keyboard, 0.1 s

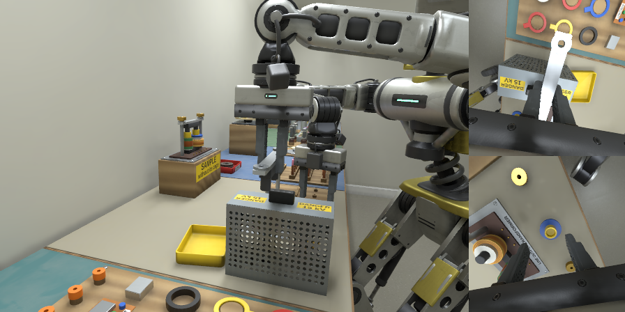R 207 258 716, 0 100 0, 82 0 -57, 58. L 60 119 472, 0 100 0, -95 0 31, 17. Base. Camera 335, 0 22 98, 100 -2 0

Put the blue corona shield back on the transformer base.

R> s1 L> x17
